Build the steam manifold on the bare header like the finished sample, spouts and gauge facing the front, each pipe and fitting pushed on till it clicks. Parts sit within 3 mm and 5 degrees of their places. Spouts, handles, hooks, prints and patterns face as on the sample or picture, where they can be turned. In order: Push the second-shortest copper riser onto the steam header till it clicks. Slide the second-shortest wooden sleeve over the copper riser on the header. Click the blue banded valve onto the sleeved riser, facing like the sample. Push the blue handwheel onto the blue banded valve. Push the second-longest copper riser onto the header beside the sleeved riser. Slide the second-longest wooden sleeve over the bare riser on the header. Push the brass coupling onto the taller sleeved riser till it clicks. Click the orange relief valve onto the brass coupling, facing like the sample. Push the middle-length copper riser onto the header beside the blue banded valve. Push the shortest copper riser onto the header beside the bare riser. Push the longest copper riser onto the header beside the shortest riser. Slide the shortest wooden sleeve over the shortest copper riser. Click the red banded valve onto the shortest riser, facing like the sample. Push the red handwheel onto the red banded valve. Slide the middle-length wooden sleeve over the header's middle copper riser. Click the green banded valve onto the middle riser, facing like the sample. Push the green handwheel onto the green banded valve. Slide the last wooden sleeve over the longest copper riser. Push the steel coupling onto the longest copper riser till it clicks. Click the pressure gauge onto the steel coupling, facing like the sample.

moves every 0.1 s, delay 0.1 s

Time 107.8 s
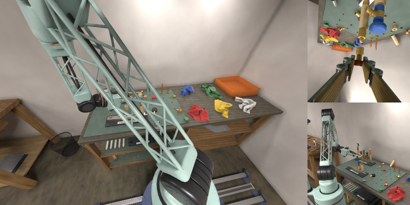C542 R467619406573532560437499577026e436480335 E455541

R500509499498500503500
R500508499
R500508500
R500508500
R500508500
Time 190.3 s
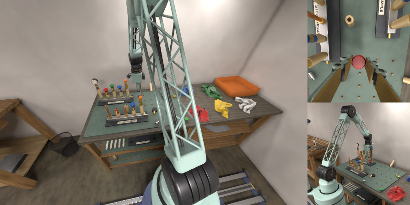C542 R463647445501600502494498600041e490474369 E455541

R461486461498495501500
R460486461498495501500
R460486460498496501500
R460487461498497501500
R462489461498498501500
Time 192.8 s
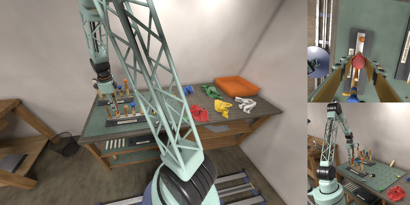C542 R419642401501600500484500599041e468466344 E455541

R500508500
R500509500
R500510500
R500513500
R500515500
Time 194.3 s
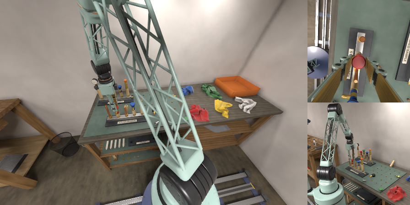C542 R420644401500600500484500599041e467467345 E455541

hold
hold
hold
R500498500
R500494500
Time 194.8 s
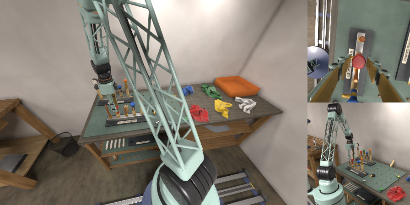C542 R420644401500600500484500599052e467467345 E455541

R500486500
R500478500
R502474504
R504476511
R508485521500500500493
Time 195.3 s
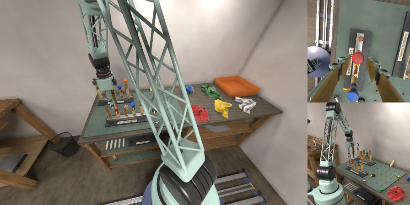C542 R420634403500600501484499599052e471463341 E455541

R512496531
R515511538
R516524541499499500500
R515534537
R513539532
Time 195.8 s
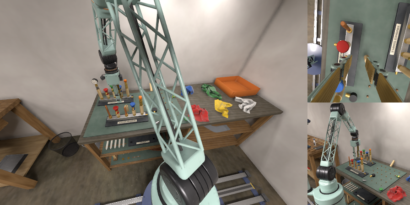C542 R426636418500600499483501599045e474467351 E455541

R509540524
R507537518
R505532512
R503526508
R502519504
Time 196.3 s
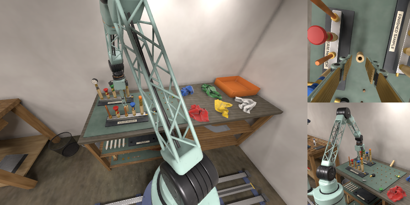C542 R431656431500600498483502599045e470480367 E455541

R501513501
R501507500
hold
R500500500
hold
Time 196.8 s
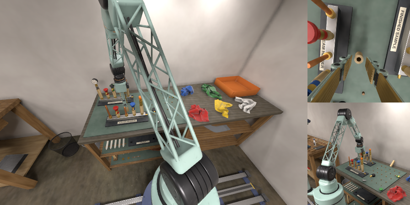C542 R431661431500600500483500599045e468483370 E455541

hold
R500504500
R500508500
R499516500
R499520500
R500521501
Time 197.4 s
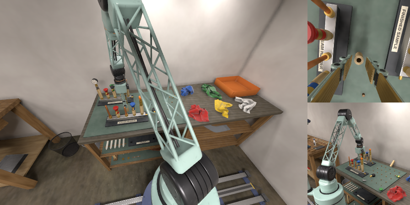C542 R431664431500600500483500599045e467485372 E455541

R501518500
R500512500
R500508500
R500504500
hold
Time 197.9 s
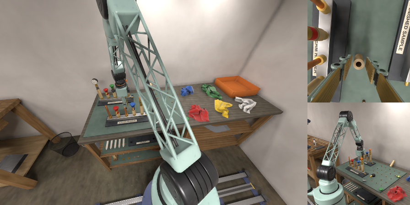C542 R431673431500600500483500599045e465490376 E455541

hold
R500500500501500500460
R500500500500500500460
R500500500500500500460
R500500500500500500460
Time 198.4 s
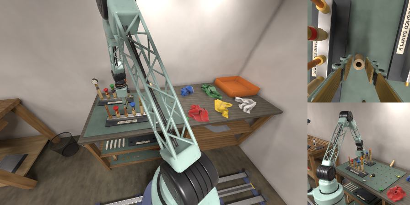C542 R431673431500600500483500599035e465490376 E455541

R500500500500500500469
R500500500
hold
hold
R500496500
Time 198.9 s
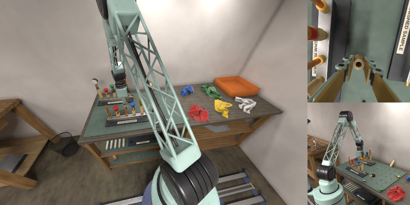C542 R431673431500600500483500599029e465490376 E455541

R500490500
R500480499
R500472499
R501462496
R502455493
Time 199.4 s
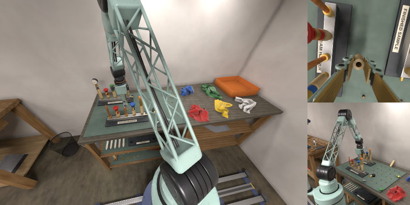C542 R431664431500600501483499599029e467485372 E455541

R503450488
R503448485
R504449481
R505451477
R505457473
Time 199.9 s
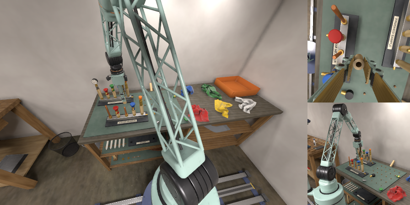C542 R433637423499600501483498599029e476469355 E455541

R506463470
R506475468
R507487469
R505500475
R504509482
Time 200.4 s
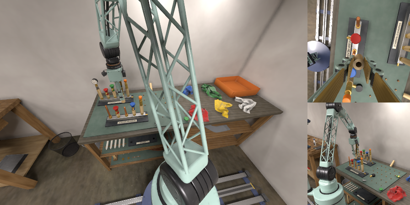C542 R436623408499600502483498599029e484457337 E455541

R502511490
R501510496
hold
hold
hold
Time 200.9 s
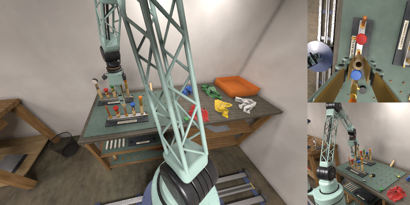C542 R437627404500600500483500599029e483457337 E455541

hold
R500505500
R500510500
R499514500
R500514500
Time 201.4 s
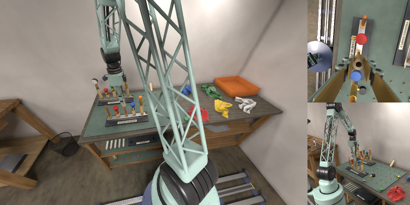C542 R437630404500600500483500599029e483458338 E455541

R500512500
R500509500
R500507499
R500508500
R500509500
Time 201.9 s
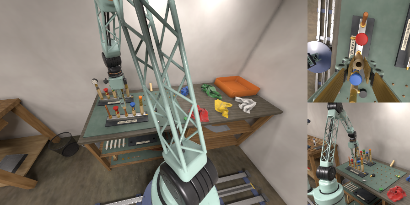C542 R437635404500600500483500599029e480460342 E455541

R500511500
R500516500
R500521500
R500526500
R500529500
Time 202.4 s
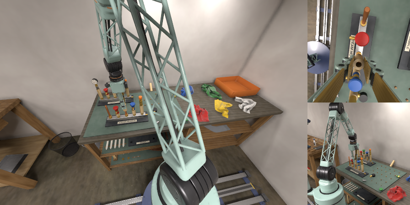C542 R437644404500600500483500599029e477464346 E455541

R500526500
R500520500
R500513500
R500509500
hold
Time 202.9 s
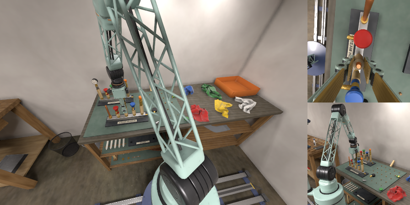C542 R437655404500600500483500599029e472470353 E455541

hold
hold
R500500500500500500510
hold
hold
hold
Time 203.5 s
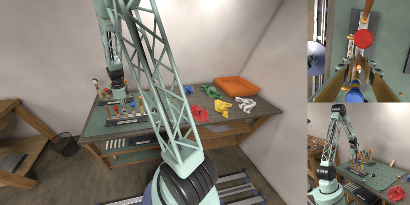C542 R437656404500600500483500599028e472470354 E455541

hold
hold
R500498500
R500493500
R500485500
